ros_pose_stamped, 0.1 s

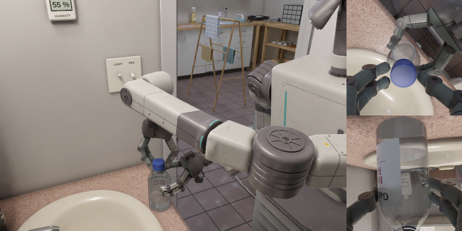R 474 -223 91, 94 -3 -34, 4 100 1, 63, tips 0 -40 145, 12 40 146, -12 40 146. L 479 -222 172, -1 0 -100, -70 71 0, 38, tips 0 27 145, 12 -28 146, -12 -28 146. Camera 733 448 649, -37 -83 -41, -91 41 0
right_pose: {position: {x: 0.4742, y: -0.2235, z: 0.0910}, orientation: {x: 0.016, y: 0.819, z: -0.008, w: 0.573}}
right_gripper: {position: 0.0627}
right_thumb: {thumb_x: 0.0000, thumb_y: -0.0398, thumb_z: 0.1452}
right_index: {index_x: 0.0115, index_y: 0.0401, index_z: 0.1463}
right_middle: {middle_x: -0.0115, middle_y: 0.0399, middle_z: 0.1461}
left_pose: {position: {x: 0.4793, y: -0.2215, z: 0.1724}, orientation: {x: 0.379, y: -0.926, z: 0.000, w: 0.003}}
left_gripper: {position: 0.0385}
left_thumb: {thumb_x: 0.0000, thumb_y: 0.0275, thumb_z: 0.1447}
left_index: {index_x: 0.0115, index_y: -0.0281, index_z: 0.1464}
left_middle: {middle_x: -0.0115, middle_y: -0.0281, middle_z: 0.1464}

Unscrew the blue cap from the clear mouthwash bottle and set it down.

right_pose: {position: {x: 0.4741, y: -0.2235, z: 0.0888}, orientation: {x: 0.016, y: 0.820, z: -0.008, w: 0.572}}
right_gripper: {position: 0.0477}
right_thumb: {thumb_x: 0.0000, thumb_y: -0.0085, thumb_z: 0.1365}
right_index: {index_x: 0.0115, index_y: 0.0140, index_z: 0.1414}
right_middle: {middle_x: -0.0115, middle_y: 0.0139, middle_z: 0.1411}
left_pose: {position: {x: 0.4795, y: -0.2223, z: 0.1688}, orientation: {x: 0.379, y: -0.926, z: 0.000, w: 0.003}}
left_gripper: {position: 0.0408}
left_thumb: {thumb_x: 0.0000, thumb_y: 0.0295, thumb_z: 0.1462}
left_index: {index_x: 0.0115, index_y: -0.0285, index_z: 0.1467}
left_middle: {middle_x: -0.0115, middle_y: -0.0285, middle_z: 0.1467}
